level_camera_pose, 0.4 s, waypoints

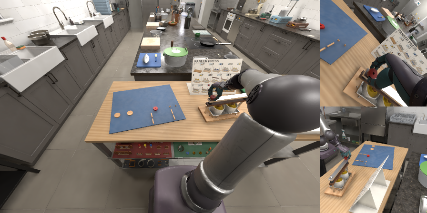R 342 471 508, 0 100 -1, -30 1 96, 27, tips 15 26 124, 24 67 125, 6 68 125, -10 41 58, -21 40 52. Base. Head 0 48. Camera 1511, 0 74 67, 100 0 0
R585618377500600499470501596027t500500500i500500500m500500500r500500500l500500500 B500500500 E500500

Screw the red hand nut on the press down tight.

R586617377500600500541500591012t501516496i499494498m500491496r500501499l500501499
